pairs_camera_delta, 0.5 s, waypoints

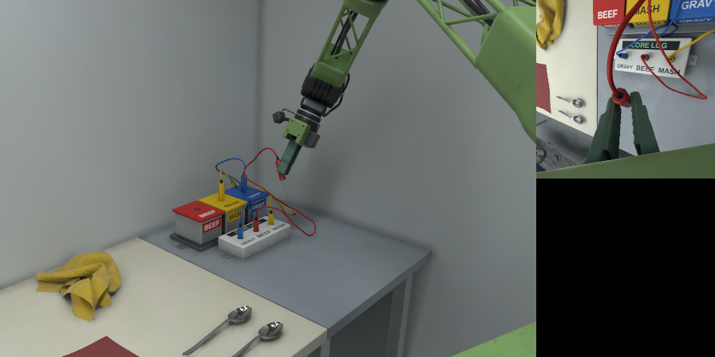R 33 -10 1403, -42 90 9, 31 6 95, 15. Base. Camera 662, 3 -94 -34

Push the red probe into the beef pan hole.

position x=-175 y=-19 z=+7 rotation rx=+20.8 ry=+2.4 rz=+15.3 grip=-15 | base forward=+0 left=+0 turn_left=+0.0
